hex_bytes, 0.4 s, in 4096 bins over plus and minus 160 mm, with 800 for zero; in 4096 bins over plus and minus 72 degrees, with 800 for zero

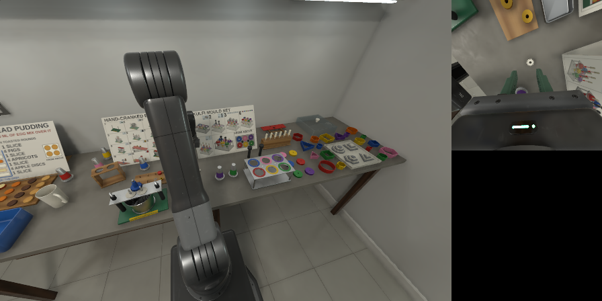R -177 556 602, -1 100 -1, 1 1 100, 40. Base. Camera 685, 0 65 76, 100 0 0

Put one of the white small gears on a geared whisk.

76F874AF980A80177AA26800800800
